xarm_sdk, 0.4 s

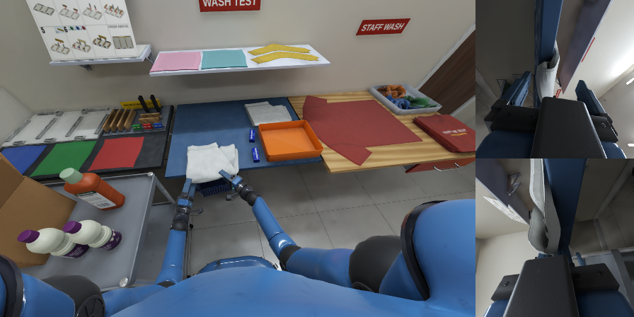R 586 28 792, 74 67 0, 0 0 -100, 14. L 550 196 777, 94 -25 23, -24 0 97, 92. Base. Head -6 52. Camera 104 -8 1532, 61 -7 -79, -11 -99 0
right.set_servo_cartesian([585.9, 27.8, 791.6, -90.0, 0.1, -47.6])
right.set_gripper_position(125)
left.set_servo_cartesian([550.0, 196.2, 777.4, 76.4, -3.3, 75.8])
left.set_gripper_position(832)
base.move(0.0, 0.0, 0.0)
head.move(-6.1, 51.9)

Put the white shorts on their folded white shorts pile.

right.set_servo_cartesian([586.1, 27.8, 791.4, -89.9, 0.1, -47.6])
right.set_gripper_position(0)
left.set_servo_cartesian([570.7, 191.2, 781.5, 76.5, -3.3, 75.8])
left.set_gripper_position(507)
base.move(0.3, 0.0, 0.0)
head.move(-6.0, 52.0)
